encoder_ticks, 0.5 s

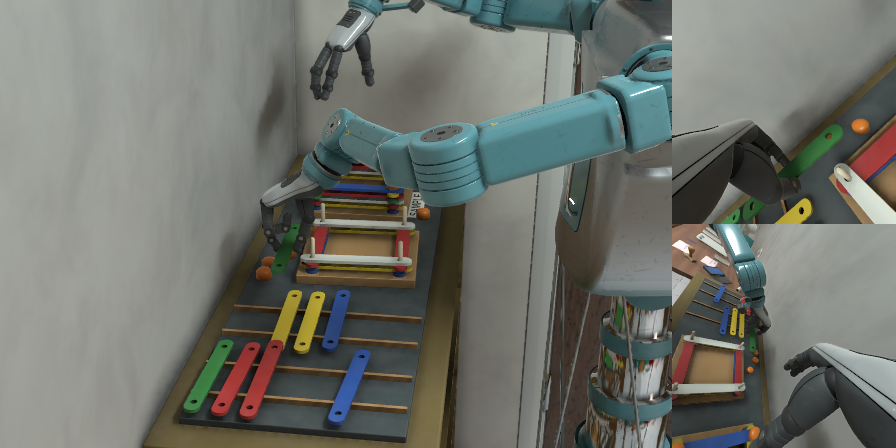R joints 81 50 -59 96 88 -74 -7, 524 -211 282, 1 0 -100, 64 77 0, 96, tips 15 -12 123, 21 106 124, 4 106 125. L joints 80 20 -91 80 42 -68 71, 590 78 98, 0 3 -100, -100 0 0, 8, tips 15 -31 124, 16 -63 125, 6 -44 67. Torso joints 388. Base. Camera 317 1619 834, 11 -91 -41, -99 -12 -1
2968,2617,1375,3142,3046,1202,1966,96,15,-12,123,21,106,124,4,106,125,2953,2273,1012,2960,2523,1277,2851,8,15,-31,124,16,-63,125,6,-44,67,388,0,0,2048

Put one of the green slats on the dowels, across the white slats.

2967,2617,1375,3142,3046,1203,1966,96,15,-12,123,21,106,124,4,106,125,2967,2102,1024,2896,2518,1192,2924,0,16,-44,120,18,-50,121,6,-44,63,388,0,0,2048
